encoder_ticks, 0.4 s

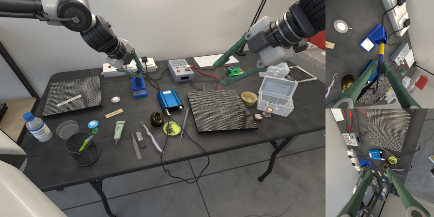R joints 135 5 -78 67 -71 13 14, 675 111 287, 10 57 -81, -55 -65 -52, 44. L joints -23 117 51 105 -47 -8 32, 696 459 162, 57 -8 -82, 81 -9 57, 12. Torso joints 311. Camera 225 43 554, 60 37 -71, 53 -85 0
3588,2106,1160,2816,1244,2201,2209,44,1784,3376,2630,3240,1517,1959,2412,12,311

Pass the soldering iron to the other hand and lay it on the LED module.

3592,2094,1151,2779,1246,2213,2188,44,1851,3377,2645,3333,1443,1951,2497,0,311
